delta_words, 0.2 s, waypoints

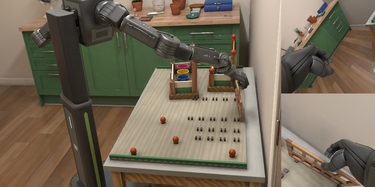R 422 771 1613, 4 97 24, 99 0 -16, 24, tips 13 21 105, 20 57 106, 5 58 105, -8 34 55, -18 33 50. L -404 661 2311, -2 100 2, -53 1 -85, 16, tips 12 -25 105, 20 -53 106, 5 -54 105, -8 -34 56, -18 -33 50. Base. Camera 910, -4 43 90, 99 10 0

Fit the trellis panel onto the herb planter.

R down 17 tipaway 0 close 1t500500500i500499500m500500500l500500500 L right 0 close 1t500500500i500500500m499500500r500500500l500500500 B500500500
